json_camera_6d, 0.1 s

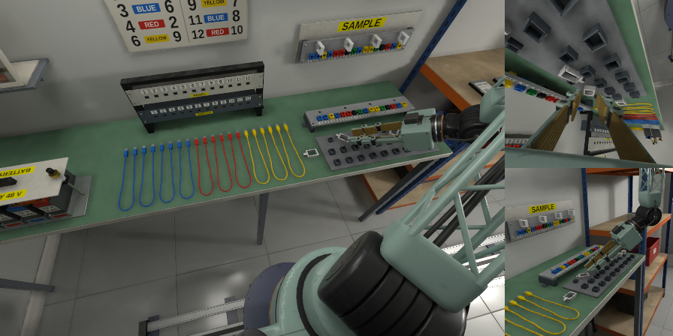R 412 -127 888, -68 -1 73, -51 72 -47, 40. Base. Camera 1579, 0 -55 -84
{"arm": {"position": [0.412, -0.127, 0.888], "rotation": [0.524, 0.691, 0.497, -0.508, 0.722, -0.469], "gripper": 0.040}, "base": [0.000, 0.000, 0.000]}

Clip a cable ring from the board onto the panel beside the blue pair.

{"arm": {"position": [0.402, -0.127, 0.899], "rotation": [0.524, 0.692, 0.497, -0.509, 0.722, -0.468], "gripper": 0.040}, "base": [0.000, 0.000, 0.000]}
